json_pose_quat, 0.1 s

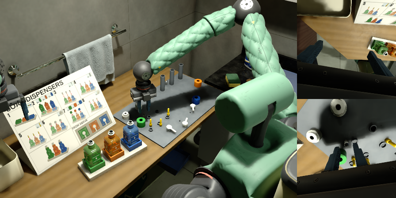R 651 -20 885, 0 0 -100, -28 -96 0, 32. L 598 557 1137, 0 0 -100, 0 -100 0, 110. Camera -268 643 1776, 64 -48 -59, -60 -80 -1
{"right": {"position": [0.651, -0.020, 0.885], "rotation": [0.001, 0.990, -0.139, -0.002], "gripper": 0.032}, "left": {"position": [0.598, 0.557, 1.137], "rotation": [0.000, -1.000, -0.001, 0.001], "gripper": 0.110}}

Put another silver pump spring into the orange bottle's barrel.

{"right": {"position": [0.651, -0.020, 0.872], "rotation": [0.000, 0.990, -0.139, 0.004]}, "left": {"rotation": [0.001, -1.000, -0.001, 0.001]}}
